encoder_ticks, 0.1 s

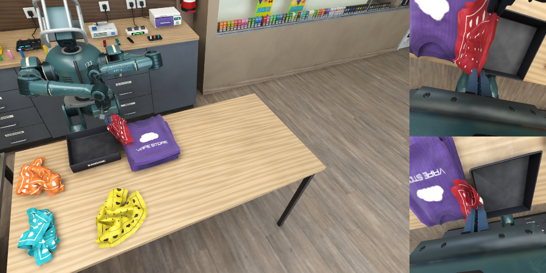R joints 111 -3 -102 67 -60 90 67, 452 75 218, -10 -1 -99, 0 -100 1, 3. L joints 113 32 -92 126 105 -88 93, 329 77 217, 11 0 -99, -1 -100 0, 4. Torso joints 352. Base. Camera 1478 75 1102, -61 33 -72, 43 90 6
3311,2012,887,2809,1360,3067,2813,3,3330,2413,1001,3482,3243,1052,3105,4,352,0,0,2048

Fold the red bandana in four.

3310,2025,885,2825,1357,3062,2814,0,3327,2400,1000,3475,3240,1055,3111,6,352,0,0,2048
